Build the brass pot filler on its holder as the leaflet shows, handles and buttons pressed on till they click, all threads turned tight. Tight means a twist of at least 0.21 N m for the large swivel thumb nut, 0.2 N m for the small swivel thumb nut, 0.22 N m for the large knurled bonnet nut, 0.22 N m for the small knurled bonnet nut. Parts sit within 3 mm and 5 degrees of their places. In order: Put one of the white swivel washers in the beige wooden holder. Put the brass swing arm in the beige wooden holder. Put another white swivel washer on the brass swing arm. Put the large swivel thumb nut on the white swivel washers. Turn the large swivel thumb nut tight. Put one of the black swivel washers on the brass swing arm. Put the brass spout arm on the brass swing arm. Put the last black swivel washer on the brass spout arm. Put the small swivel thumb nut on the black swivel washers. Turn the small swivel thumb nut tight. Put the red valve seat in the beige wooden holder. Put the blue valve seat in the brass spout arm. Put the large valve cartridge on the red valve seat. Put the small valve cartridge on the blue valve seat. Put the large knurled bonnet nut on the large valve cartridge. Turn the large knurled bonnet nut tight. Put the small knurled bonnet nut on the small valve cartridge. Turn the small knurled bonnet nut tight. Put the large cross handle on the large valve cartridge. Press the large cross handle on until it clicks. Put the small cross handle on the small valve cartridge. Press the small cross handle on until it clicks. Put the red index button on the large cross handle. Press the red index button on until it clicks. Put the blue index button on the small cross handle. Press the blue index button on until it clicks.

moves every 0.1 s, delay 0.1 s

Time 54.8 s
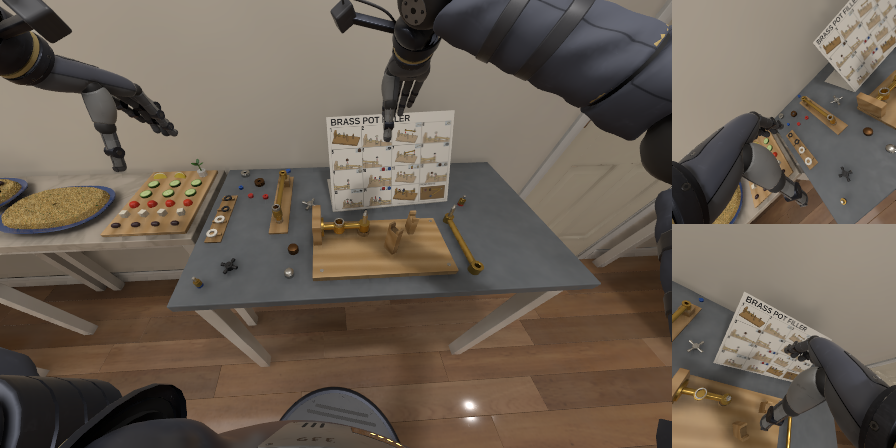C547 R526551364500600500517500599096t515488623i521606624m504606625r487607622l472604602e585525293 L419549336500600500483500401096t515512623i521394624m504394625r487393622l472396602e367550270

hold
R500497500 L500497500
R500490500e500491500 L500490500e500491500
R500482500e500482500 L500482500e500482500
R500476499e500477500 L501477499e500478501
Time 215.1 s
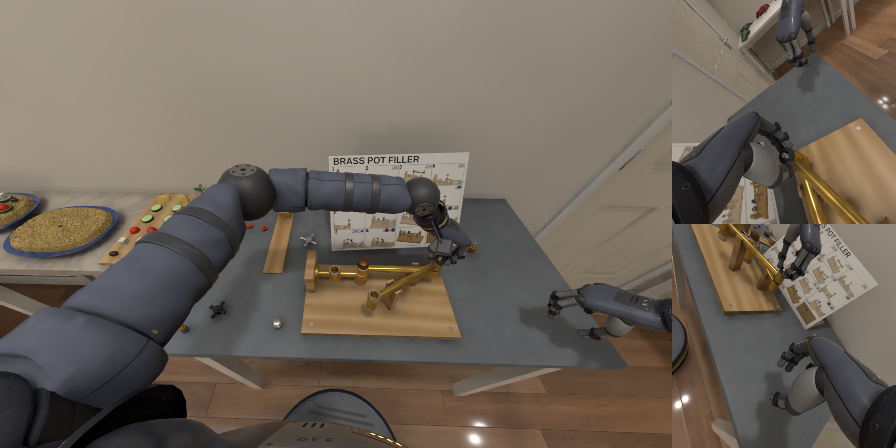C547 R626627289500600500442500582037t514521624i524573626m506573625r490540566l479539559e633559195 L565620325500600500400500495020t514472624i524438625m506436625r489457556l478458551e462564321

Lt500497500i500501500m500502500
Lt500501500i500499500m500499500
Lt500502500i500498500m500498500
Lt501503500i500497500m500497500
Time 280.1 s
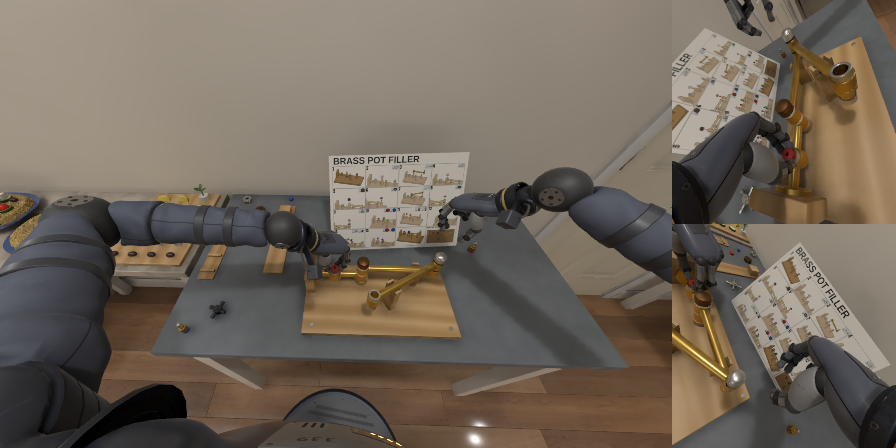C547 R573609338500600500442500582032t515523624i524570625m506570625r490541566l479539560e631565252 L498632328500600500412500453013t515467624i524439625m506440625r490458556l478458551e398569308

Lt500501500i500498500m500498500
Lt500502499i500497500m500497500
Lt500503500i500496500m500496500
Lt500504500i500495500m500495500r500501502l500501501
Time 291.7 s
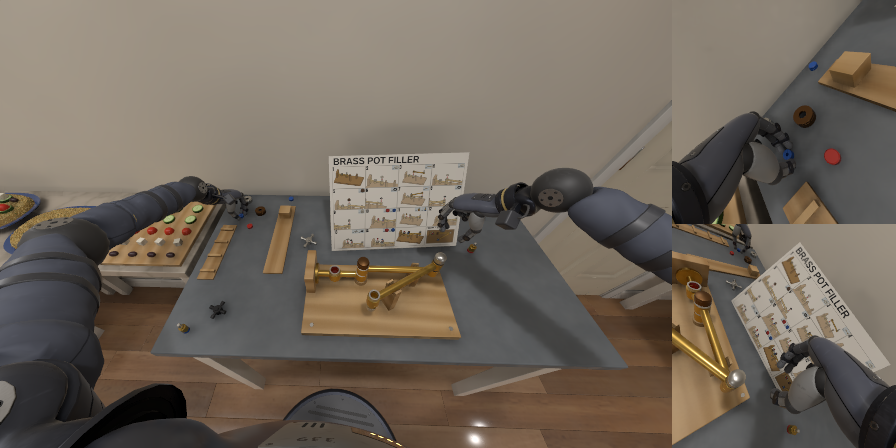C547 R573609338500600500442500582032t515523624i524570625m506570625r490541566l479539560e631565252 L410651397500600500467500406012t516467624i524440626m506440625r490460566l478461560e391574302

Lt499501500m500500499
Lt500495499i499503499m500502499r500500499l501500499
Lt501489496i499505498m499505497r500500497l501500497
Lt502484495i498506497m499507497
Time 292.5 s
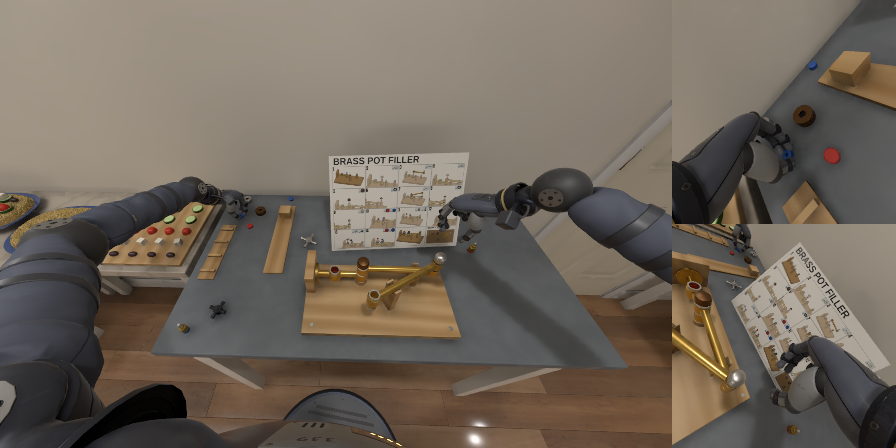C547 R573609338500600500442500582032t515523624i524570625m506570625r490541566l479539560e631565252 L410651397500600500467500406008t516465624i524443625m506442625r490460562l479461556e391574302

L500500500r500500497l500500498
L500495500
L501488499r500499497l500500498
L506483495500502500500
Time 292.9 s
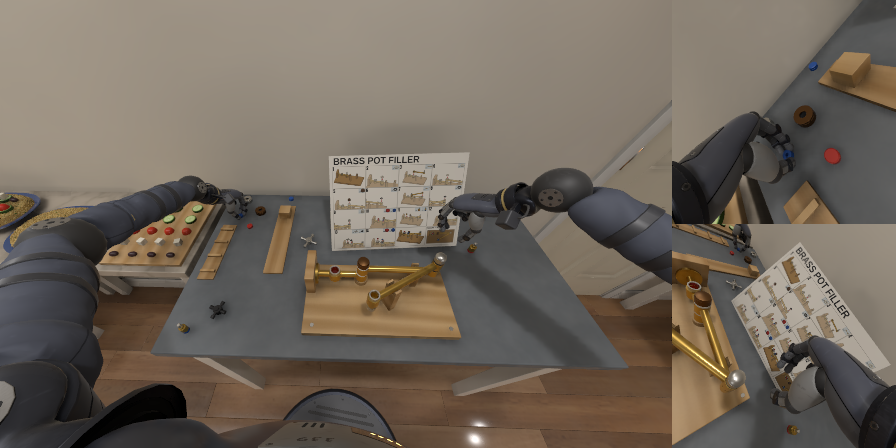C548 R573609338500600500442500582032t515523624i524570625m506570625r490541566l479539560e631565252 L410649397500600500467500406008t516466624i524443625m506442625r491460559l479460553e390573301

L513482488500505500500
L523480479500508500500t500486496r499499499l500499499
L530477473500510500500e482482485
L534476470500512500500e484483486
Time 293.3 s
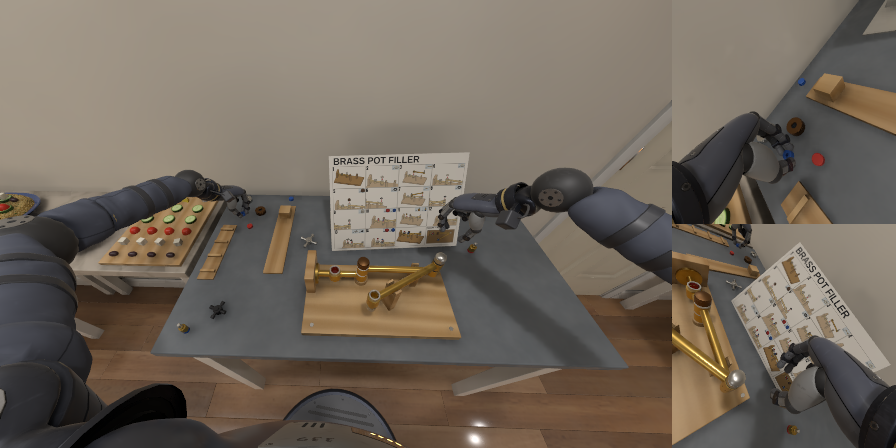C547 R573609338500600500442500582032t515523624i524570625m506570625r490541566l479539560e631565252 L419640389500600500457500410008t515466624i524443625m506442625r490458557l479459552e383567296

L535477469500513499500t501486495i499507498r500499499l500499499e487486488
L536479469499514499500e490490489
L536480469499514500500
L537480469500514500500
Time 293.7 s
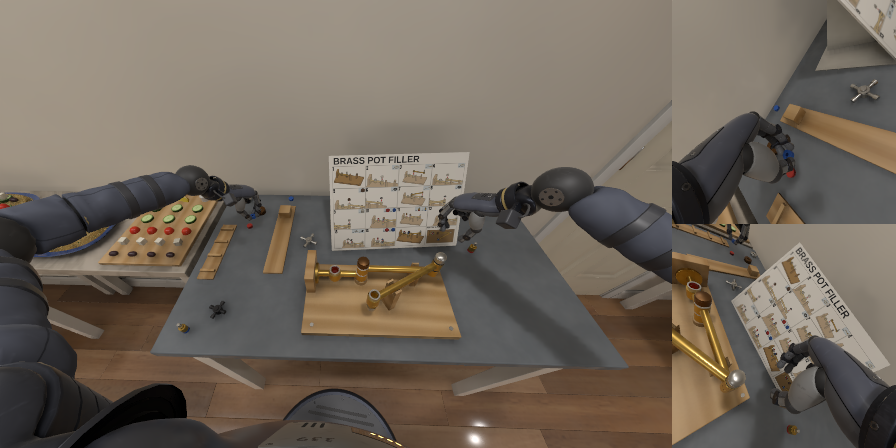C547 R573609338500600500442500582032t515523624i524570625m506570625r490541566l479539560e631565252 L434630375500600500439500421008t516465624i524443626m506442625r490457556l478459551e378562291

L537481468500514499500
L537482468499515499500
L538483468499515500500
L539484468499515500500
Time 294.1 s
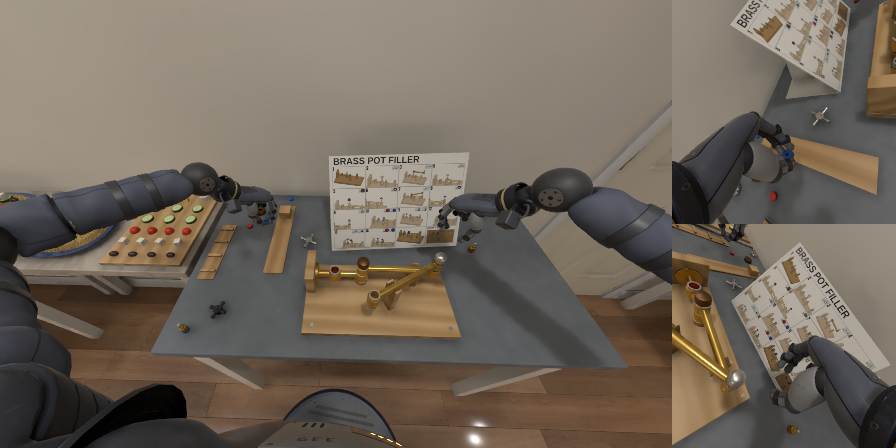C547 R573609338500600500442500582032t515523624i524570625m506570625r490541566l479539560e631565252 L451622361500600500423500436008t516465624i524443626m506442625r490457556l478458551e377560290

L538485468500515500500e504494506
L538487468500515500500
L539488468499515499500
L539489468499515499500
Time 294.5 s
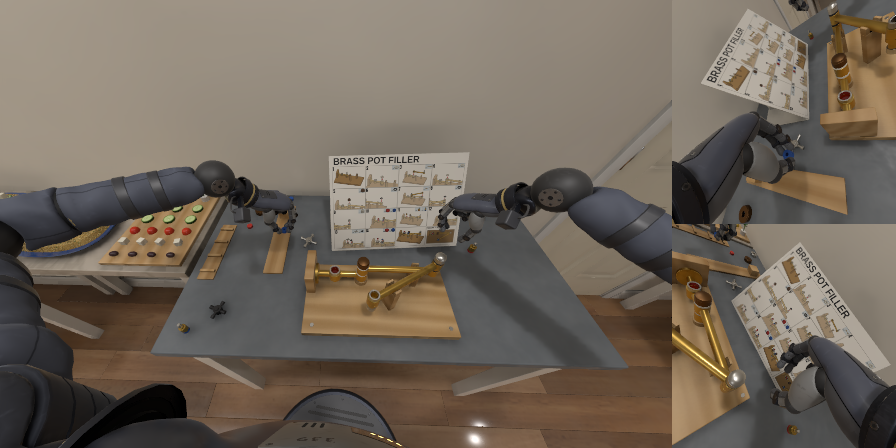C547 R573609338500600500442500582032t515523624i524570625m506570625r490541566l479539560e631565252 L467617346500600500411500455008t516465624i524443626m506442625r490457556l478458551e380559293

L539490468500515500500
L540491468500516500500e516498518
L540493467499516500500e518495520
L540494467499515500500
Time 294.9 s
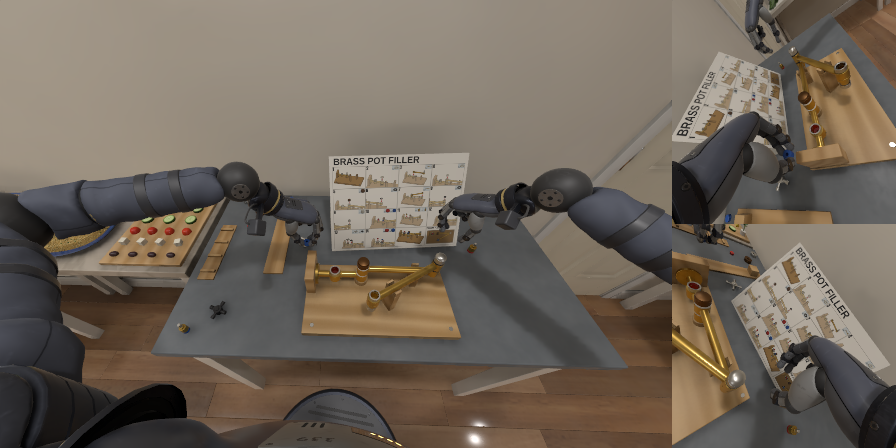C547 R573609338500600500442500582032t515523624i524570625m506570625r490541566l479539560e631565252 L485613332500600500403500477008t516465624i524443626m506442625r490457556l478458551e387558301

L540495468500514500500
L540497467500514499500
L539499467500514499500
L539501467500514500500i498508497
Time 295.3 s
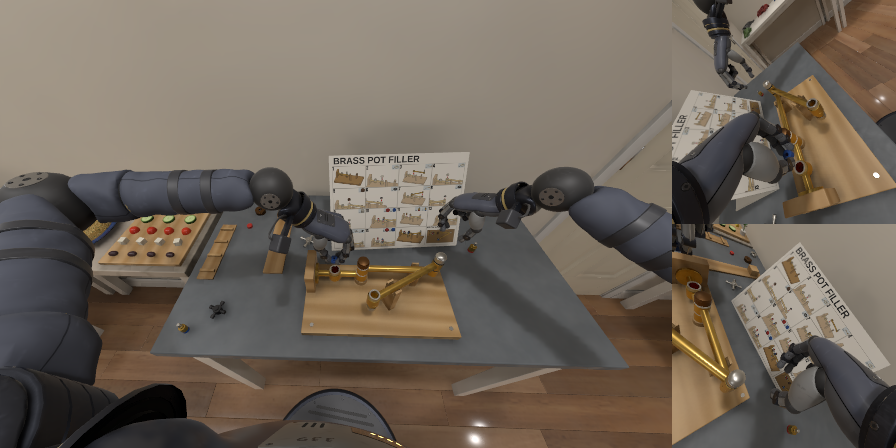C547 R573608338500600500442500582032t515523624i524570625m506570625r490541566l479539560e631565252 L502611317500600500400500499008t516465624i524443626m506442625r490457556l478458551e399558310

L539503468500514500500e537502521
L535504472500512499500e534502517
L528505477500509499500e530502513
L519506483500506500500
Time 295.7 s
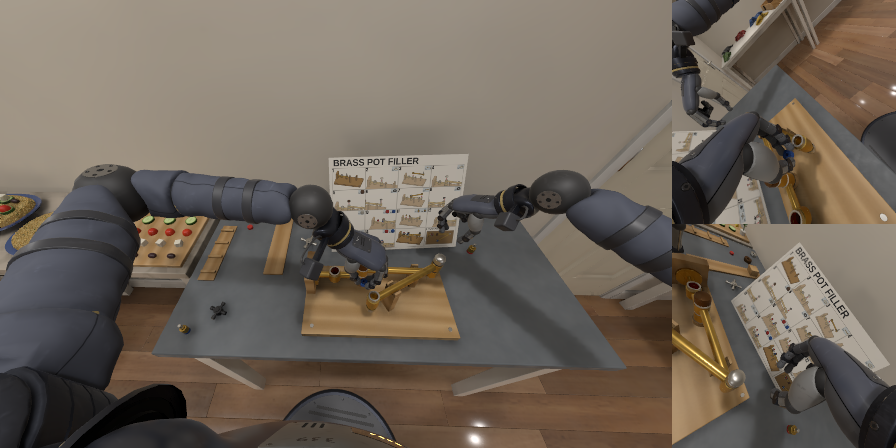C547 R573610338500600500442500582032t515523624i524570625m506570625r490541566l479539560e631565252 L517613305500600500401500517008t516465624i524443625m506442625r490457556l478458551e414559318

L512504489500504500500
L506503495
L501502498
hold
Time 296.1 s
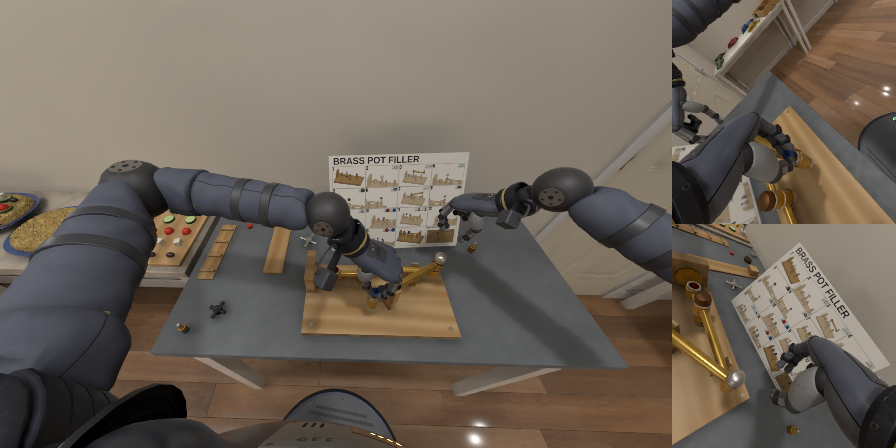C547 R573609338500600500442500582032t515523624i524570625m506570625r490541566l479539560e631565252 L520614302500600500402500520008t516465624i524443625m506442625r490457556l478458551e419560320

hold
L500500500
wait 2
L500502501
L500505501
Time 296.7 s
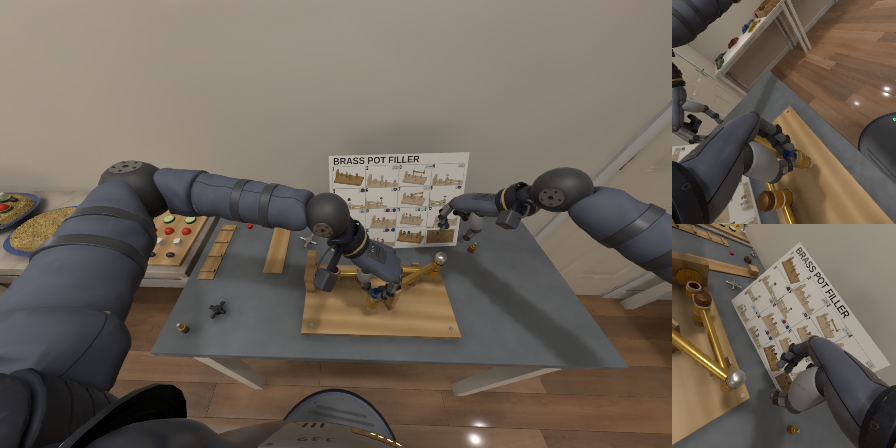C547 R573609338500600500442500582032t515523624i524570625m506570625r490541566l479539560e631565252 L520615302500600500402500520008t516465624i524443625m506442625r490457556l478458551e419560319

L500506501
L500505500
L500503500
hold
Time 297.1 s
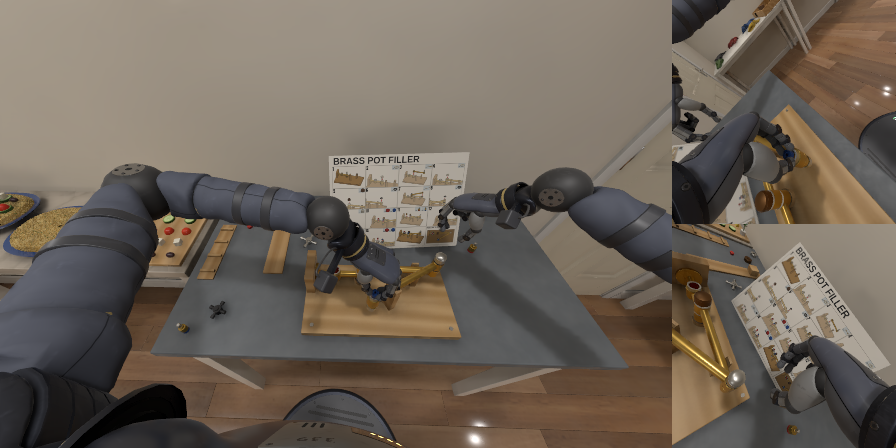C547 R573609338500600500442500582032t515523624i524570625m506570625r490541566l479539560e631565252 L521617302500600500402500520008t516465624i524443625m506442625r490457556l478458551e419562319

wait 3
Lt500493498i499504499m500503499
Lt500499500i500501500m500501500
Lt500501500i500498500m500498500
Lt500502500i500497500m500497500
